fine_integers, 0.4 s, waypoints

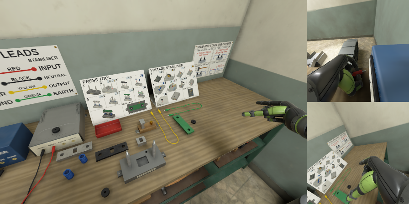R 493 -329 315, 66 56 -50, 65 -76 0, 72, tips 15 -12 123, 15 106 124, 6 43 74, -10 40 66, -21 39 60. L 239 833 -4, 29 37 -88, 78 -62 0, 1, tips 18 -35 105, 21 -57 108, 6 -45 62, -10 -42 56, -22 -41 51. Base. Camera 108 9 602, 80 7 -59, 9 -100 0
49306,-32928,31460,-23067,-8428,-13279,7164,1510,-1228,12299,1534,10556,12375,630,4316,7434,-963,4021,6603,-2092,3889,5979,23949,83340,-448,-25701,-12431,-6477,119,1809,-3476,10523,2081,-5673,10785,611,-4517,6234,-975,-4203,5624,-2191,-4150,5137,0,0,0

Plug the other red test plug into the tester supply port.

49235,-32927,31489,-23056,-8449,-13263,7118,1492,-1200,12307,1636,10564,12423,628,4324,7458,-970,4025,6601,-2099,3860,6029,23138,81256,52,-26872,-10516,-6722,0,1994,-3676,10528,1981,-5173,10487,613,-4520,6222,-1075,-4305,5523,-2191,-4149,5037,7,-31,-1
